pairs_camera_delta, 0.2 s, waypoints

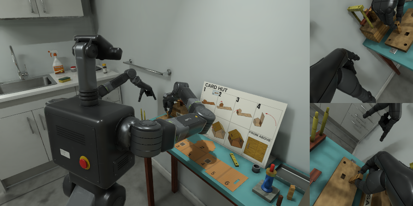R 88 60 1224, 5 90 43, -58 -32 75, 2, tips 15 35 124, 16 60 125, 6 44 65, -10 42 57, -22 42 52. L -54 -26 1343, 5 91 40, -98 12 -15, 72, tips 15 12 123, 15 -106 124, 6 -43 74, -10 -40 66, -21 -39 59. Base. Camera 623, -5 -91 -41

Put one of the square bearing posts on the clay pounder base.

R: position x=+0 y=+5 z=+2 rotation rx=+0.5 ry=-0.3 rz=+0.6 grip=-2 thumb thumb_x=+0 thumb_y=+7 thumb_z=-2 index index_x=+1 index_y=-7 index_z=-2 middle middle_x=+0 middle_y=+0 middle_z=+0 ring ring_x=+0 ring_y=+0 ring_z=+0 little little_x=+0 little_y=+0 little_z=+0 | L: position x=+0 y=+0 z=+0 thumb thumb_x=+0 thumb_y=+0 thumb_z=+0 index index_x=+0 index_y=+0 index_z=+0 middle middle_x=+0 middle_y=+0 middle_z=+0 ring ring_x=+0 ring_y=+0 ring_z=+0 little little_x=+1 little_y=+0 little_z=+0 | base forward=+0 left=+0 turn_left=+0.0
